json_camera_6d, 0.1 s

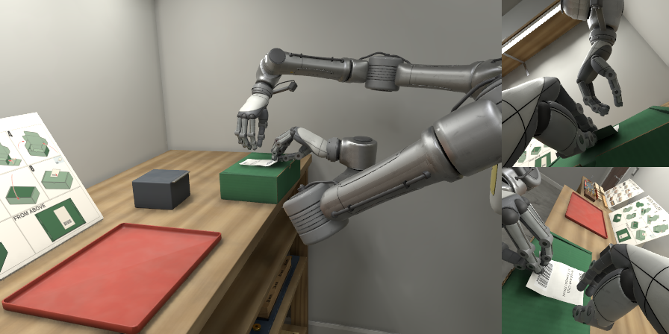R 15 -70 1228, 3 97 24, -58 22 -78, 22, tips 15 31 134, 25 69 136, 7 70 136, -11 70 131. L 76 -35 1169, -76 47 45, 57 81 11, 0, tips 17 -39 134, 24 -49 134, 6 -53 135, -11 -50 131. Base. Camera 1226, -4 -96 -26
{"right": {"position": [0.015, -0.070, 1.228], "rotation": [0.814, 0.115, -0.570, -0.580, 0.219, -0.785], "gripper": 0.022, "thumb": [0.015, 0.031, 0.134], "index": [0.025, 0.069, 0.136], "middle": [0.007, 0.070, 0.136], "ring": [-0.011, 0.070, 0.131]}, "left": {"position": [0.076, -0.035, 1.169], "rotation": [0.311, -0.339, 0.888, 0.572, 0.813, 0.109], "gripper": 0.000, "thumb": [0.017, -0.039, 0.134], "index": [0.024, -0.049, 0.134], "middle": [0.006, -0.053, 0.135], "ring": [-0.011, -0.050, 0.131]}, "base": [0.000, 0.000, 0.000]}

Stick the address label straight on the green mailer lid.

{"right": {"position": [0.007, -0.053, 1.202], "rotation": [0.814, 0.115, -0.569, -0.580, 0.216, -0.786], "gripper": 0.022, "thumb": [0.015, 0.031, 0.134], "index": [0.025, 0.070, 0.136], "middle": [0.007, 0.070, 0.136], "ring": [-0.011, 0.070, 0.131]}, "left": {"position": [0.076, -0.035, 1.168], "rotation": [0.312, -0.339, 0.887, 0.573, 0.812, 0.109], "gripper": 0.000, "thumb": [0.018, -0.056, 0.128], "index": [0.023, -0.044, 0.131], "middle": [0.006, -0.048, 0.132], "ring": [-0.011, -0.049, 0.131]}, "base": [0.000, 0.000, 0.000]}
